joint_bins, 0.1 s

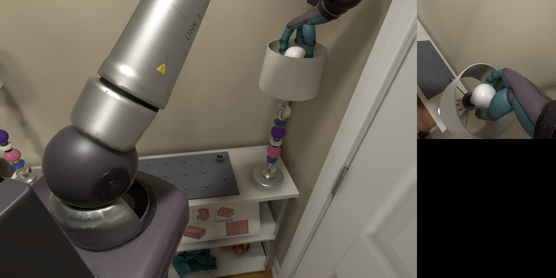R joints 28 44 -15 58 48 81 -97, 601 -246 504, 0 0 -100, 65 76 0, 57, tips 15 8 124, 23 81 126, 6 79 126, -10 40 66, -22 39 59. Torso joints 854. Base. Camera -117 -219 765, 74 23 -64, 30 -95 0

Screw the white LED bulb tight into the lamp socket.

128 128 128 128 128 128 128 135 128 128 128 128 126 128 128 127 128 128 128 128 128 128 128 128 128 128 128
